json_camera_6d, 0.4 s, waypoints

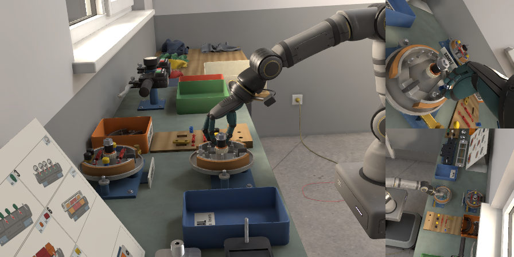R 69 28 1068, -2 91 41, -99 5 -16, 16, tips 12 25 105, 20 52 105, 5 56 105. Base. Camera 463, -5 -94 -34
{"arm": {"position": [0.069, 0.028, 1.068], "rotation": [0.166, 0.404, -0.900, -0.986, 0.051, -0.159], "gripper": 0.016, "thumb": [0.012, 0.025, 0.105], "index": [0.020, 0.052, 0.105], "middle": [0.005, 0.056, 0.105]}, "base": [0.000, 0.000, 0.000]}

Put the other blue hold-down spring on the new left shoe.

{"arm": {"position": [0.026, -0.021, 1.193], "rotation": [-0.078, 0.298, -0.951, -0.997, -0.028, 0.073], "gripper": 0.016, "thumb": [0.013, 0.024, 0.105], "index": [0.020, 0.054, 0.105], "middle": [0.005, 0.054, 0.105]}, "base": [0.000, 0.000, 0.000]}
